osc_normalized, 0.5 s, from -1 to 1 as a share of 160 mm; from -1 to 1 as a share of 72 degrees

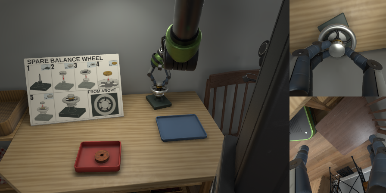R 566 -20 119, 0 0 -100, 100 0 0, 126, tips 0 -75 146, 12 74 147, -12 74 147. L 595 433 122, 0 -1 -100, -21 98 -1, 27, tips 0 22 145, 12 -23 146, -12 -22 146. Base. Camera -332 151 640, 79 31 -53, 37 -93 2

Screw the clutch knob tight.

[0.000, 0.000, 0.000, 0.000, 0.000, 0.000, -1.00, 0.000, 0.000, 0.000, 0.000, 0.000, 0.000, 0.000, 0.000, 0.000, 0.010, -0.007, 0.000, -0.001, 0.002, -0.714, 0.79, 0.000, 0.085, 0.036, 0.000, -0.077, 0.026, 0.000, -0.065, 0.022, 0.000, 0.000, 0.000]
